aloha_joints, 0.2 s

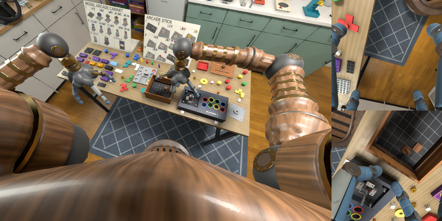R joints 31 78 -93 119 78 -93 110, 523 -10 916, 0 -1 -100, 93 -37 0, 33, tips 0 -26 179, 146 0 158, 0 26 179, -146 0 157. L joints 95 80 -89 136 83 -98 91, 415 457 969, 0 0 -100, -64 -77 0, 195, tips 0 110 179, 110 0 179, 0 -110 179, -110 0 179. Torso joints 298. Base. Camera 83 18 1523, 41 4 -91, 11 -99 1
[1.662, 1.393, -1.556, 2.379, 1.456, -1.712, 1.584, 1.00, 0.000, 0.110, 0.179, 0.110, 0.000, 0.179, 0.000, -0.110, 0.179, -0.110, 0.000, 0.179, 0.537, 1.357, -1.625, 2.082, 1.361, -1.627, 1.924, 0.17, 0.000, -0.026, 0.179, 0.146, 0.000, 0.158, 0.000, 0.026, 0.179, -0.146, 0.000, 0.157, 0.298, 0.000, 0.000, 0.000]

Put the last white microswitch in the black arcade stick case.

[1.660, 1.394, -1.555, 2.381, 1.457, -1.713, 1.587, 1.00, 0.000, 0.110, 0.179, 0.110, 0.000, 0.179, 0.000, -0.110, 0.179, -0.110, 0.000, 0.179, 0.539, 1.357, -1.625, 2.083, 1.361, -1.626, 1.923, 0.17, 0.000, -0.027, 0.179, 0.147, 0.000, 0.157, 0.001, 0.026, 0.179, -0.145, 0.000, 0.158, 0.298, -0.003, 0.049, -0.094]
